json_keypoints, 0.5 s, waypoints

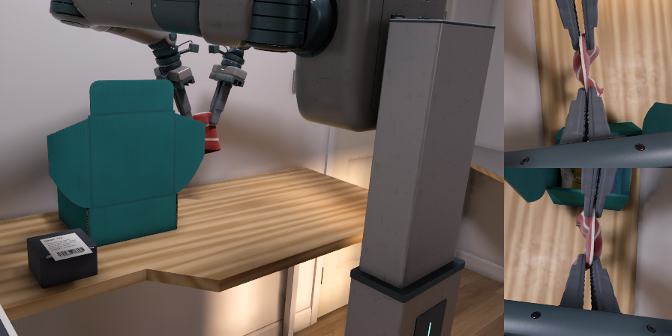R 614 -40 276, 2 35 -94, 99 -11 -2, 9. L 620 47 277, -2 -36 -93, -100 1 2, 3. Base. Camera -560 856 547, 71 -65 -27, -66 -75 6
{"right": {"points": [611.6, -81.3, 388.1, 599.9, -38.1, 275.9, 628.5, -41.3, 275.4]}, "left": {"points": [621.9, 90.0, 388.7, 608.3, 47.3, 276.8, 631.2, 47.1, 276.4]}, "base": [0.0, 0.0, 0.000]}

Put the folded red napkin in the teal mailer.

{"right": {"points": [610.2, -86.3, 388.6, 600.1, -42.9, 276.4, 625.7, -45.7, 276.0]}, "left": {"points": [620.5, 85.2, 389.7, 608.4, 42.8, 277.7, 628.4, 42.6, 277.4]}, "base": [7.6, 27.8, 0.000]}
